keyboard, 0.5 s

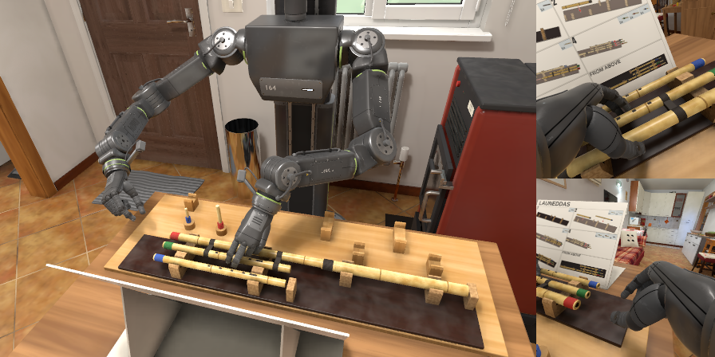R -341 534 635, 56 74 -37, -27 -26 -93, 13, tips 13 21 105, 13 57 106, 5 36 62, -8 34 56, -18 33 50. L -94 573 536, -37 93 5, 28 5 96, 46, tips 12 -9 105, 21 -68 105, 5 -68 105, -8 -36 47, -19 -35 42. Base. Camera 632, -3 57 82, 100 4 0

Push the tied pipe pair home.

L> d5 r42 s1 z7 thumb 0 4 0 index 0 -3 0 middle 0 -3 0 ring 0 2 1
